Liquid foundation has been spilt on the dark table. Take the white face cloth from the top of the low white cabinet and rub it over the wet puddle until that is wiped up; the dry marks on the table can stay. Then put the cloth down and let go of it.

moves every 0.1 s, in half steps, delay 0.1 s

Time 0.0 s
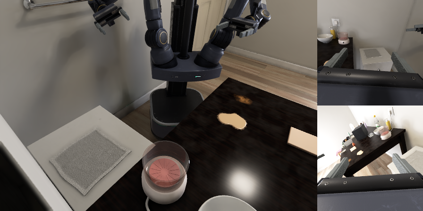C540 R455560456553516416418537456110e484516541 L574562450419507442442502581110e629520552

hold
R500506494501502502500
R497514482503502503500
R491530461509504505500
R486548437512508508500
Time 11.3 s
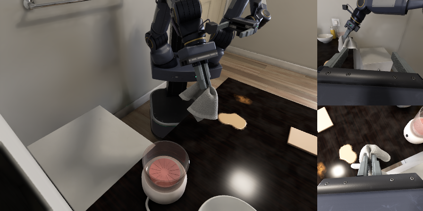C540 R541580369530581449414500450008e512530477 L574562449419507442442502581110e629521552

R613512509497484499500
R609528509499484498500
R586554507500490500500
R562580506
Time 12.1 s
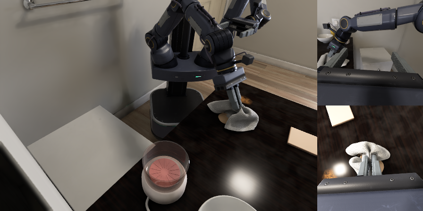C540 R570604371535580452419500441008e527539472 L575562449419507442442502581110e629521552

R498536501
R498522501
hold
hold
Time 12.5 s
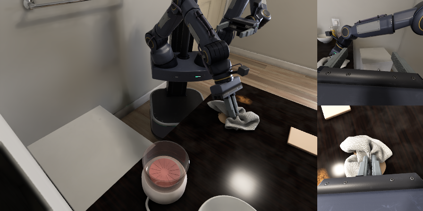C540 R570611371536580452419500441008e527540471 L575562449419507442442502581110e629521552

hold
hold
R496506501
R496510501
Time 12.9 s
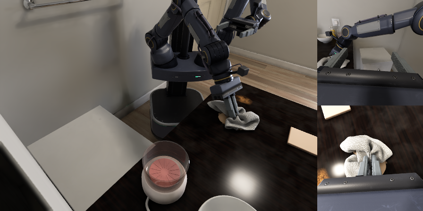C540 R570611371536580452419500441008e527540470 L575562449419507442442502581110e629521552

R499512503
R496512501
R494512500
R489514498
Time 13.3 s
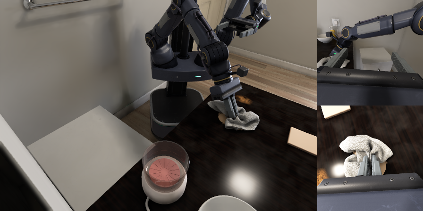C540 R570612371536579451420500441008e527541470 L574562450419507442442502581110e629520552

R483514496
R479514495
R486514501
R497516510
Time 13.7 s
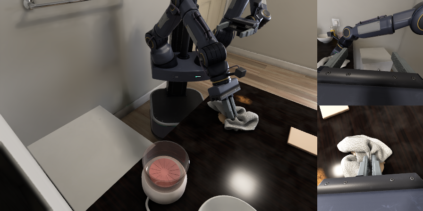C540 R568612370537579451420501440008e526541469 L575562449419507442442502581110e629520552

R504516516
R510516520
R512516521
R514518518
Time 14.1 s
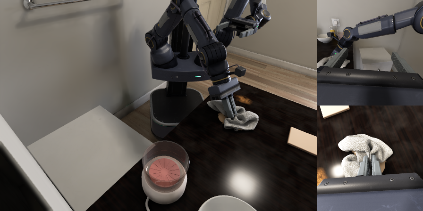C540 R569612371536579450419500441008e526540471 L574562449419507442442502581110e629520552

R507518506
R499518496
R493518488
R489518483
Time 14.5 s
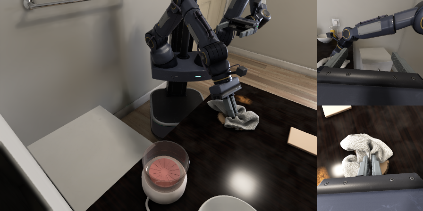C540 R570613372536579451420500441008e527540471 L574562450419507442442502581110e628520552

R483516479
R484518481
R489518483
R498518490
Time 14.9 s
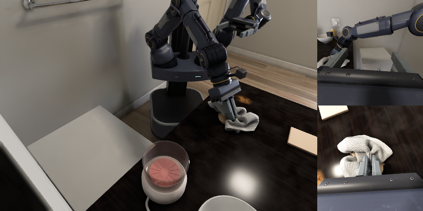C540 R569613368537579452420501440008e526542468 L575562450419507442442502581110e629520552

R507518497
R515518505
R521518511
R526518516
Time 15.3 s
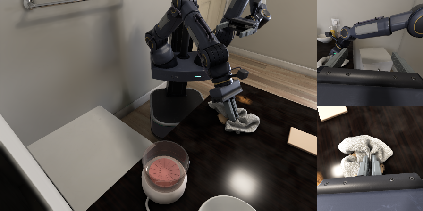C540 R570613368536579451419500441008e527543468 L574562449419507442442502581110e629520552

R526518518
R524518518
R511518513
R497518508 L498500501
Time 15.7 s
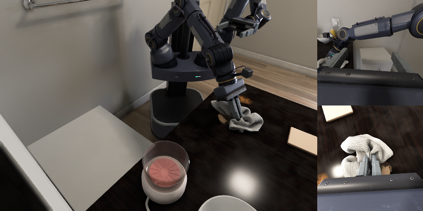C540 R574613370536579450419500441008e530543470 L574562449419507442442502581110e628521552

R486518501
R476520499
R469518497 L498498501
R466518494
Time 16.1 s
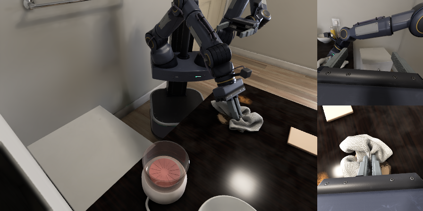C540 R572613369537579451420501440008e528542469 L575562450419507442442502581110e629520552

R467520492
R467518492
R470518499
R476520505
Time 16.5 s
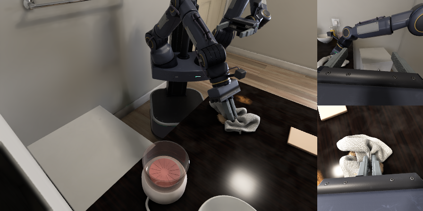C540 R567613368537579451420501440008e525542468 L575562449419507442442502581110e629520552

R488520513
R499520520
R506520528
R514518531
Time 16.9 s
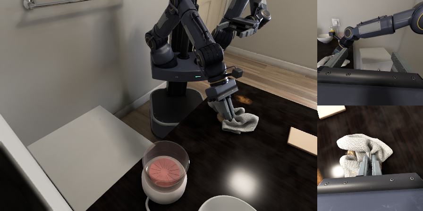C540 R566613369536578450419500441008e524540469 L574562449419507442442502581110e629520552

R517518532
R521518531
R520518529
R517518528 L498500501
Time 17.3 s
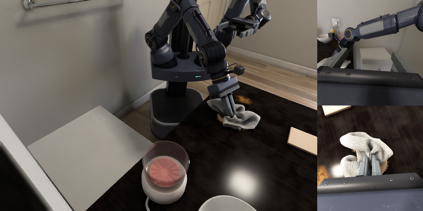C540 R569613374536579450419500441008e526538472 L574562449419507442442502581110e628520552

R509518522
R498518516
R487518505
R478518500 L499498503
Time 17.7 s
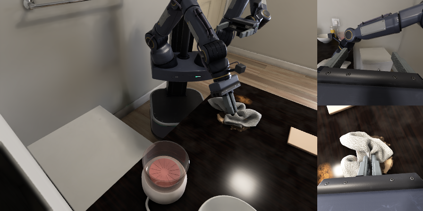C540 R571613376536579450419500441008e527537474 L574562449419507442442502581110e628520552

R471518492
R465518488
R466518485
R466518485
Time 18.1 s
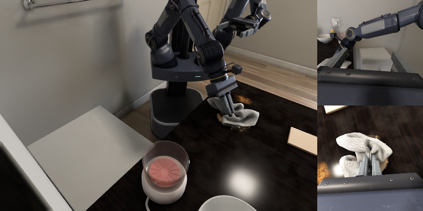C540 R567613375537579451420501440008e524537473 L575562450419507442442502581110e629520552

R466518485
R466518485
R466518485
R468518485
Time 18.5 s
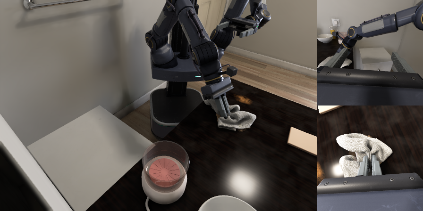C540 R562613372537579451420501440008e521538471 L575562450419507442442502581110e629520552

R471518486
R475518491
R481518495
hold
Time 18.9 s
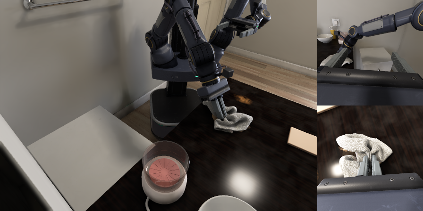C540 R559613370537579451420501440008e519539469 L575562450419507442442502581110e628520552

hold
hold
hold
R482518498
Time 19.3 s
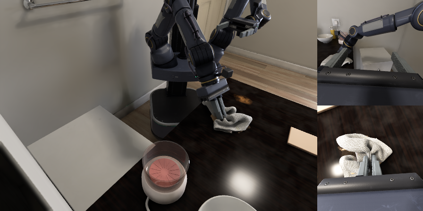C540 R559613369537579451420501440008e519539469 L575562450419507442442502581110e629520552

R473518498
R463518498
R459518499
R457518500
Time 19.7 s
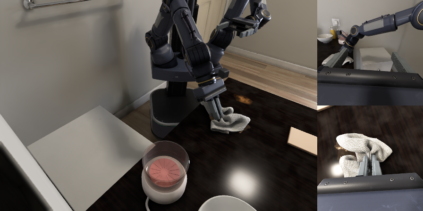C540 R555613369537579451420501440008e517538469 L575562450419507442442502581110e629520552

R460518501
R471518509
R486518518
R504518526
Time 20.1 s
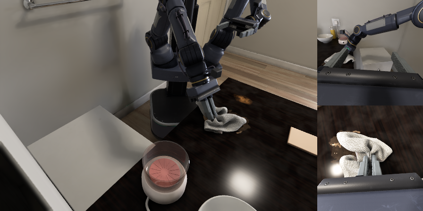C540 R550613369537579450419501441008e514537469 L575562449419507442442502581110e629520552

R518518529
R530518531
R534518532
R537518533
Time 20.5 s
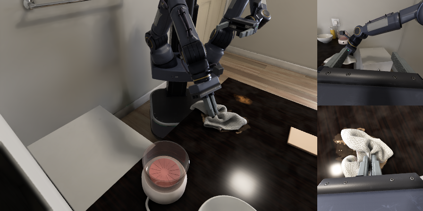C540 R553613373536579450419499441008e515535472 L574562449419507442442502581110e628520552

R536518531
R536518531
R534518532
R534518532
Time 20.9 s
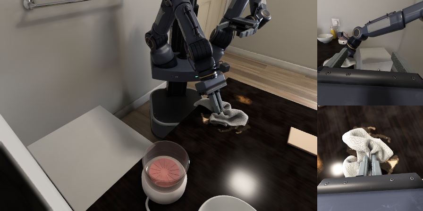C540 R559613378536579450419499441008e519533475 L574562450419507442442502581110e628521552

R536518531
R536518531
R536518531
R536518531
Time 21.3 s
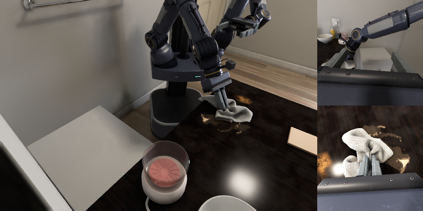C540 R565613383536579450419500441008e522532478 L574562450419507442442502581110e628520552

R534518532
R533518530
R531518529
R527518526
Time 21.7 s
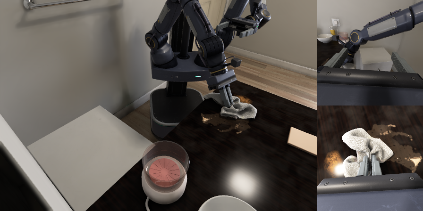C540 R571613387536579450419500441008e526531482 L574562450419507442442502581110e629520552

R524518523
R526518518
R529518514
R532518505
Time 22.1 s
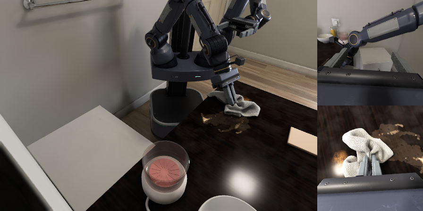C540 R576613390536579450419500441008e529531484 L574562450419507442442502581110e629520552

R532518498
R531516490
R524518484
R506518478
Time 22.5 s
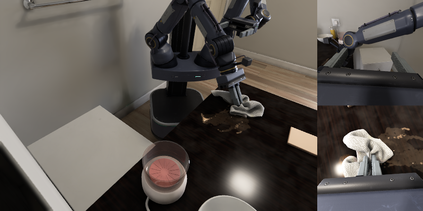C540 R581613389536579451419500441008e533533483 L574562450419507442442502581110e629520552

R488516475
R474516472
R466516473
R462516474
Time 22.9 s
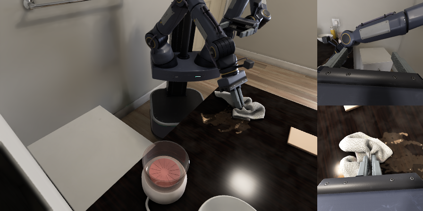C540 R580613384537579452420501440008e533535480 L575562450419507442442502581110e629520552

R460516475
R458516476
R461518477
R460518475
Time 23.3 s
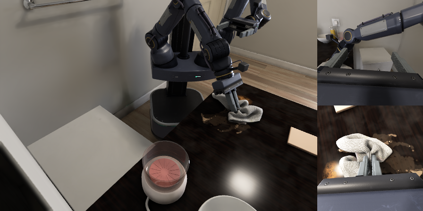C540 R574613379537579451420501440008e529536476 L575562450419507442442502581110e629520552

R460516475
R458518476
R461518477
R461518477
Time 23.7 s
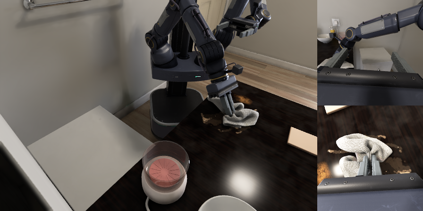C540 R568613374537579451420501440008e525537473 L575562450419507442442502581110e629520552

R460518475
R458518476
R458518476
R461518477
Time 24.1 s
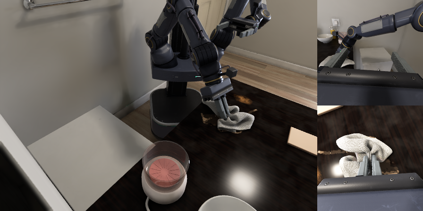C540 R561613370537579451420501440008e522539470 L575562450419507442442502581110e629520552

R461518477
R460518475
R460518475
R460518475
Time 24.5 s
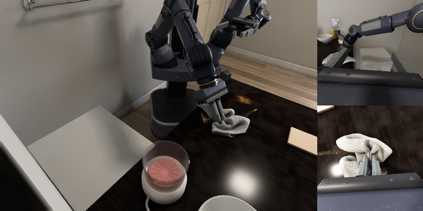C540 R555613365537579451420501440008e519541466 L575562450419507442442502581110e629520552

R461518477
R464518480
R468518485
hold
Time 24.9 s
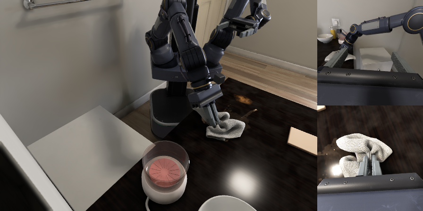C540 R550613361537579451420501440008e516543463 L575562450419507442442502581110e628520552

R486518497
hold
hold
R493518498
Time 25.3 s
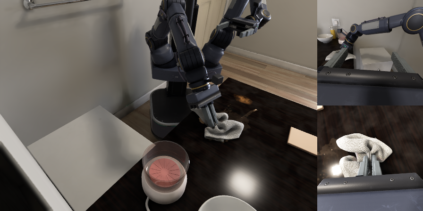C540 R549613360537579451420501440008e515544463 L575562450419507442442502581110e629520552

R497518493
R502518484
R511520479
R519520477
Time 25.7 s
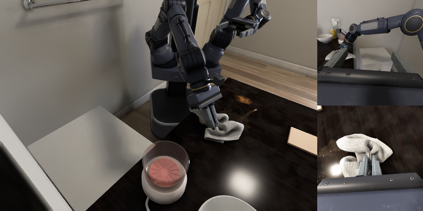C540 R549613358536579451420500440008e515546462 L574562450419507442442502581110e628520552

R526518485
R533520496
R536520510
R536520520
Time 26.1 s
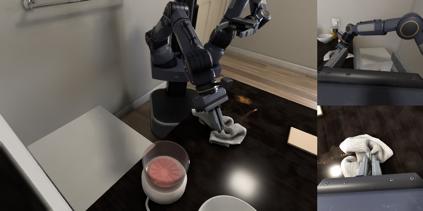C540 R554613355536579451419500441008e519549459 L574562450419507442442502581110e628520552

R537520528
R538520530
R537520533
R536520531
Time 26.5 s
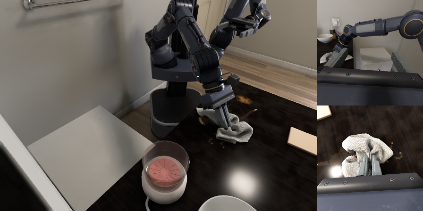C540 R560613359536579450419499441008e522547462 L574562450419507442442502581110e628520552

R537520533
R536520531
R536520531
R536518531
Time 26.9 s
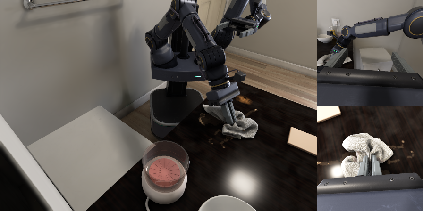C540 R567613364536579450419499441008e526545466 L574562450419507442442502581110e629520552

R534520532
R536520531
R536518531
R536520531
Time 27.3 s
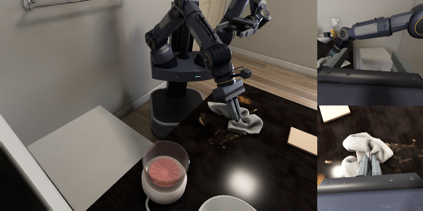C540 R573613369536579450419499441008e529543469 L574562450419507442442502581110e629520552

R534520532
R534520532
R534520532
R536520531
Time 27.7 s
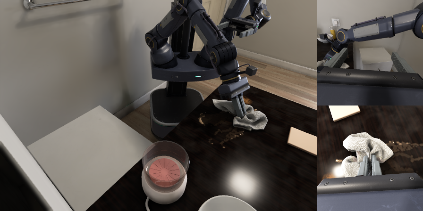C540 R579613373536579450419500441008e533542472 L574562450419507442442502581110e628520552

R534520532
R531520529
R528520528
R526520522
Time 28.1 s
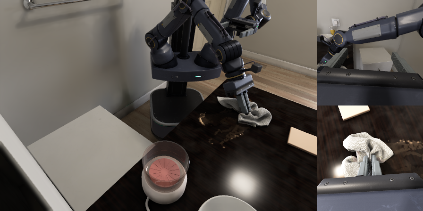C540 R585613378536579450419500441008e536541476 L574562450419507442442502581110e629520552

R524520512
R523518499
R518518486
R510520477
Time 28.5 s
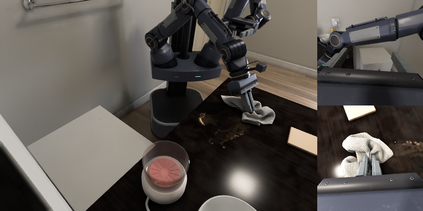C540 R589613379536579451419500441008e539542477 L574562450419507442442502581110e629520552

R502518471
R494518468
R483518468
R473518470
